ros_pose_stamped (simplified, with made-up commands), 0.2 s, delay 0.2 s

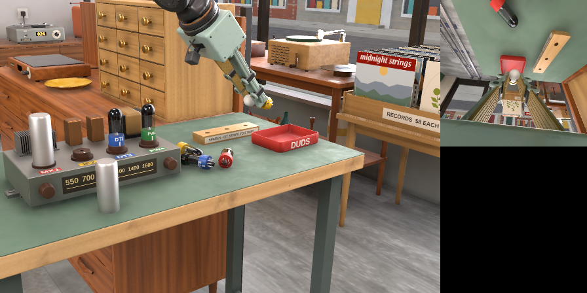R 977 -478 143, 3 -66 -75, 100 0 3, 26. Camera 88 278 393, 76 -57 -31, -59 -81 2
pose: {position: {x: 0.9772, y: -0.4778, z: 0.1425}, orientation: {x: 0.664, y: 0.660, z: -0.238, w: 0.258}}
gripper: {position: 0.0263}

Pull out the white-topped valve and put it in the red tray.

pose: {position: {x: 0.9771, y: -0.5566, z: 0.0967}, orientation: {x: 0.610, y: 0.640, z: -0.320, w: 0.341}}
gripper: {position: 0.0000}
